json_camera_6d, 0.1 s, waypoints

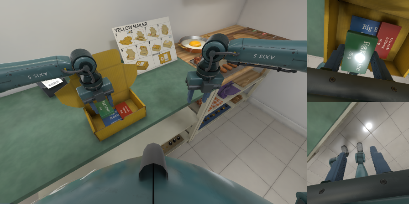R 174 -11 507, 1 67 74, 100 -3 2, 50. L -207 22 528, 0 67 74, 82 -43 39, 53. Base. Head 0 48. Camera 521, 0 -67 -74
{"right": {"position": [0.174, -0.011, 0.507], "rotation": [-0.038, -0.740, 0.671, 0.999, -0.032, 0.021], "gripper": 0.050}, "left": {"position": [-0.207, 0.022, 0.528], "rotation": [-0.577, -0.606, 0.547, 0.817, -0.428, 0.387], "gripper": 0.053}, "base": [0.000, 0.000, 0.000], "head": [0.000, 0.837]}

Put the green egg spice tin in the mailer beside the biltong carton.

{"right": {"position": [0.174, -0.011, 0.507], "rotation": [-0.037, -0.740, 0.671, 0.999, -0.032, 0.021], "gripper": 0.050}, "left": {"position": [-0.211, 0.038, 0.555], "rotation": [-0.589, -0.599, 0.542, 0.808, -0.437, 0.395], "gripper": 0.050}, "base": [0.000, 0.000, -0.001], "head": [-0.001, 0.835]}
